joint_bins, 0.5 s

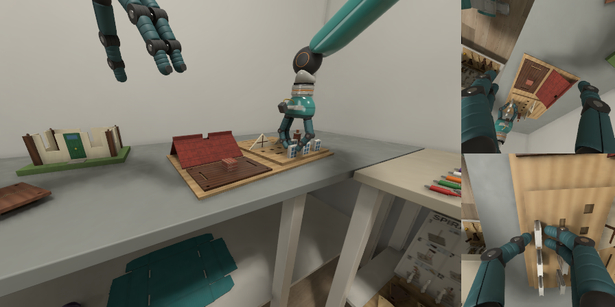R joints 47 127 -57 109 118 -49 12, 348 -551 60, 3 -1 -100, 97 -23 3, 20, tips 0 -19 146, 12 18 147, -12 18 146. L joints 141 29 -84 85 -66 73 95, 441 -160 238, 4 -25 -97, 99 17 0, 126, tips 0 75 145, 12 -74 147, -12 -74 147. Torso joints 379. Base. Head -46 18. Camera 160 -67 186, 66 -68 -31, -72 -70 0

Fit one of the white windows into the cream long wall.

128 128 128 128 128 128 128 17 128 133 128 128 124 128 128 124 128 128 128 128 128 128 128 128 255 128 128 128 128 128 128 128 128 128 128 128 128 128 128 128
